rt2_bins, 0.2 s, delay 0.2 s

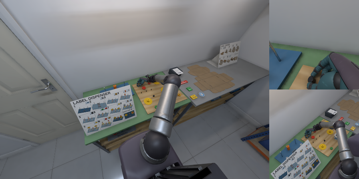R 672 -183 27, -3 67 -74, 100 5 0, 5, tips 15 33 125, 15 61 125, 6 44 69, -10 41 61, -21 40 55. Base. Camera 16 122 764, 62 -25 -75, -37 -93 0

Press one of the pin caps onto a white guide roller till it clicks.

0 128 127 128 128 128 128 255 128 128 128 128 128 128 128 128 128 128 128 128 128 128 128 128 128 128
